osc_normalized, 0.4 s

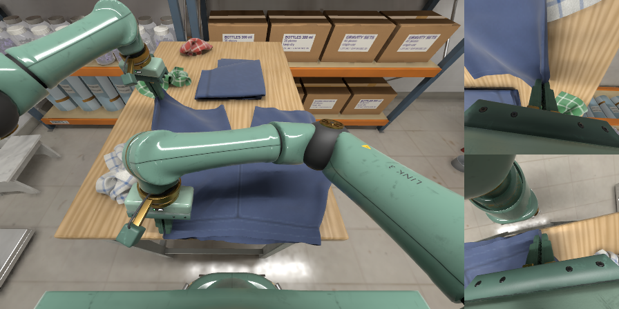R 279 149 834, -28 17 -95, 0 98 18, 3. L 676 239 892, 17 -5 -98, 23 97 -1, 4. Base. Head 0 55. Camera 191 0 1244, 57 0 -82, 0 -100 0

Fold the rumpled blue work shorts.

[-0.006, 0.138, 0.067, 0.215, 0.173, 0.040, 0.91, 0.016, 0.179, -0.043, -0.004, -0.029, 0.134, 0.91, 0.000, 0.000, 0.000, 0.000, 0.000]
